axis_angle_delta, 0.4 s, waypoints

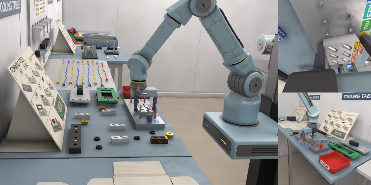R 510 -22 40, -1 1 -100, -100 -3 0, 67. Base. Camera 748 1255 480, -18 -94 -27, -98 17 7

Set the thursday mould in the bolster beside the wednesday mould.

position: 1.0 0.2 2.2; rotation: 0.05 -0.01 -1.00 0.8
base: 0.0 0.0 0.0
